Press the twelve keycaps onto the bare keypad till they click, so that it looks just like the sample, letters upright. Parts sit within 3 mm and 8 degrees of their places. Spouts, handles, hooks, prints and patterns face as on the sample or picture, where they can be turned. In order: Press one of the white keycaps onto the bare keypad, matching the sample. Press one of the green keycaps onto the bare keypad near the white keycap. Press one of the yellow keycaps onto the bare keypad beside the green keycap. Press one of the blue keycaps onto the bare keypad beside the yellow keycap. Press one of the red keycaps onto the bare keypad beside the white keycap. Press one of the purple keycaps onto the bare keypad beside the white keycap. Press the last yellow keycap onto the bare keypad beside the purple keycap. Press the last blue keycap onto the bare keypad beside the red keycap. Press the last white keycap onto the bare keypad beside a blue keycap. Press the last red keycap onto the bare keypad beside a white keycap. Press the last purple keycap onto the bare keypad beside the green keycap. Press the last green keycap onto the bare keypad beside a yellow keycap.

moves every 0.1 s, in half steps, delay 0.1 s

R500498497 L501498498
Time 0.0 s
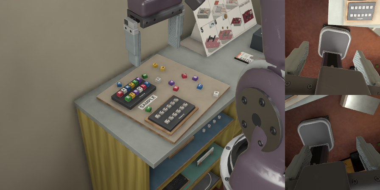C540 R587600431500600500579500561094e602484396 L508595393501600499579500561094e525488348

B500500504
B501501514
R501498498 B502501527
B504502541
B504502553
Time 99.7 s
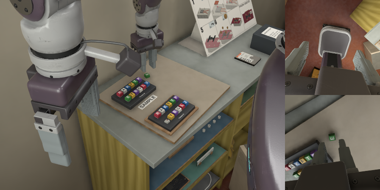C540 R504661474500600500587500550027e533553436 L476595338501600499530500595094e516488311

R501526498
R501536498
R500536497
R500526497
R501516498
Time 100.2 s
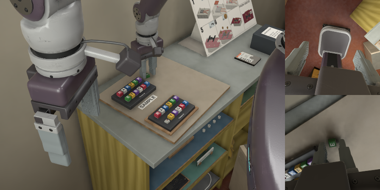C540 R504669474500600499587500550027e533561437 L476595338501600499530500595094e516488311

R501506498
hold
hold
R501496498500500500473
hold
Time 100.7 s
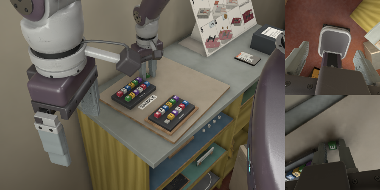C540 R504671474500600500587500549026e533562437 L476595338501600499530500595094e516488311

hold
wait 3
R501478498
R502458494502502501500
R506446477500514500500
R511450453500528500500e503438477 Le500500500
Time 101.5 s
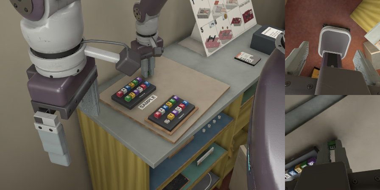C540 R504667474499600500587500549014e533558436 L476595338501600499530500595094e516488311

R516460424500544500500
R520472399498558499500
R524484382498568499500
R526492376498574499500
R527496374499576502500
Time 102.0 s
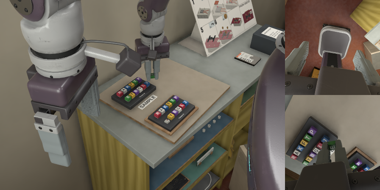C540 R508658454500600501600500509014e533541427 L476595338501600499530500595094e516488311

R529500375499574502500
R528504380497570500500
R524508392497564500500
R518512415498550499500
R514512440500536500500
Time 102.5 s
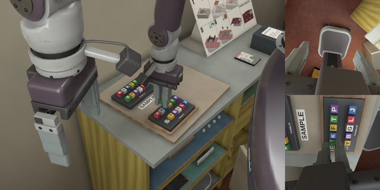C540 R514659424500600501586501449014e530534412 L476595338501600499530500595094e516488311

R507508468500520500500
hold
hold
hold
R501498498
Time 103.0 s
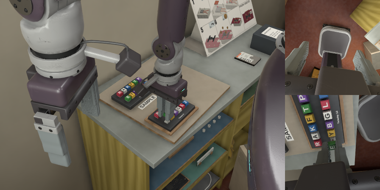C540 R516661416500600501576500435014e529535408 L476595338501600499530500595094e516488311

R501500498
R502506497
R502514497
R502518497499500502500
R501518498
